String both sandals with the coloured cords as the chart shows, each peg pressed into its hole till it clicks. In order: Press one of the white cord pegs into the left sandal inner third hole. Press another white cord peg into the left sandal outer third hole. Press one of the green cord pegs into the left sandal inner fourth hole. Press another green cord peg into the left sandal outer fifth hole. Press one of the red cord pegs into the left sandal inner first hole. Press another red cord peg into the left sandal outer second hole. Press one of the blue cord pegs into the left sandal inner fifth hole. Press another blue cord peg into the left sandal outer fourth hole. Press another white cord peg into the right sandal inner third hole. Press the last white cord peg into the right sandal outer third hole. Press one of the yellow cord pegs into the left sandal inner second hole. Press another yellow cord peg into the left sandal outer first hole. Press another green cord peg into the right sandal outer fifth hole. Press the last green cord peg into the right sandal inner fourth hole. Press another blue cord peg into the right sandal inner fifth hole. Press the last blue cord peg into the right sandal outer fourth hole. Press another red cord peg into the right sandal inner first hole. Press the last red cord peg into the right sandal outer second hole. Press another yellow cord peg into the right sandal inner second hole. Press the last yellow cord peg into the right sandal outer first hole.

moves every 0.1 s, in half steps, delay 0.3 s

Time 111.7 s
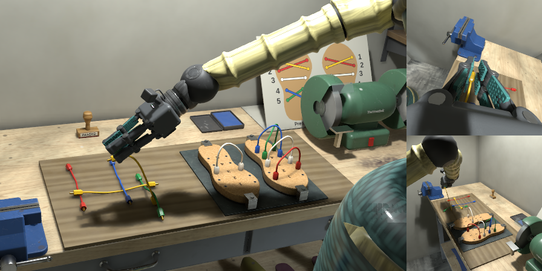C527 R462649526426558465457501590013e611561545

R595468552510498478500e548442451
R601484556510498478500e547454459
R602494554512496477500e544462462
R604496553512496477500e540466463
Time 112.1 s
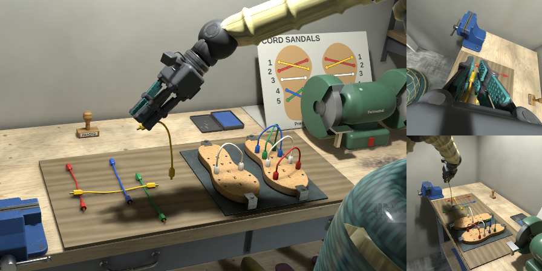C527 R478631534438572469456500590013e619540530

R602498554512498477500e538468464
R602498554510498478500
R604498553510496478500
R604498553512496477500e528476468
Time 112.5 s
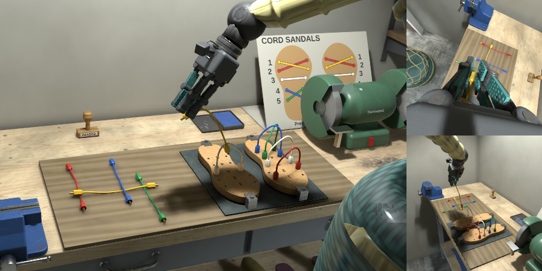C527 R501630546450583474454500589013e630532523

R602498554512498477500e526478469
R602500554513498478500e522480470
R602500554513498478500e520482472
R604500553512498477500e517484474
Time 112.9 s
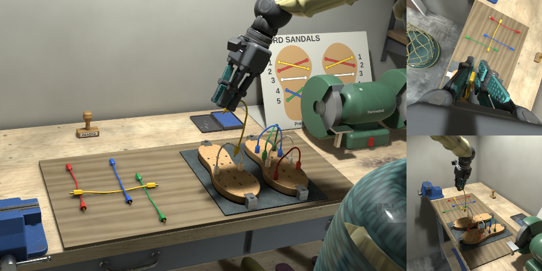C527 R523629558464591480452500588013e638527516

R603506551512496477500
R600518551513496478500
R583542544513498478500
R563570533513498478500
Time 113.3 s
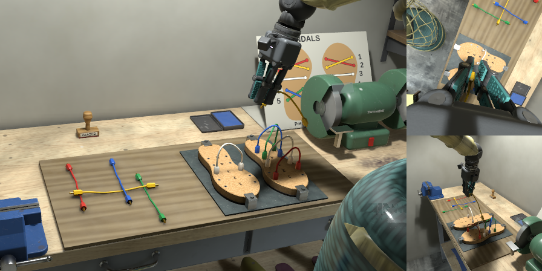C527 R546630569478597487451500587013e645524511

R535590520513498475500
R512600505515498474500
R492594494518498472500
R478582484519498470500e338490487
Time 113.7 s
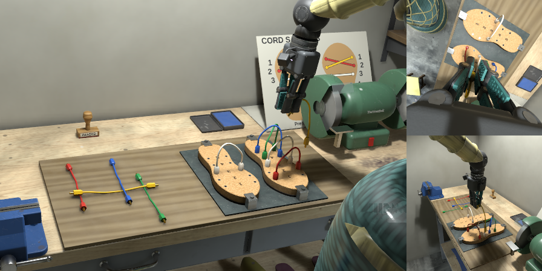C527 R562641578493600496449500586013e642521508

R466570476521498469500e323496473
R458564473519500467500e311508462
R455560473518500472500e321520459
R461556476516500476500e347530463
